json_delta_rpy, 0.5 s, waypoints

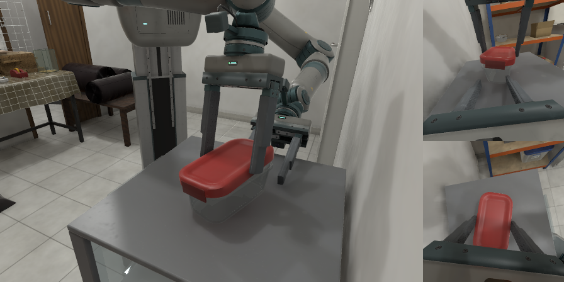R 785 -13 81, 23 -19 -95, -88 -47 -12, 97. L 753 70 20, 66 -69 -29, -72 -70 0, 72. Camera 1148 -172 298, -85 30 -43, 32 95 1

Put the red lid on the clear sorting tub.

{"right": {"position": {"x": 3.8, "y": 8.2, "z": -8.5}, "rotation": {"roll": -5.4, "pitch": 3.1, "yaw": -0.6}, "grip": 0.71}, "left": {"position": {"x": -0.6, "y": -0.8, "z": -0.3}, "rotation": {"roll": -0.1, "pitch": -0.5, "yaw": 0.3}}}
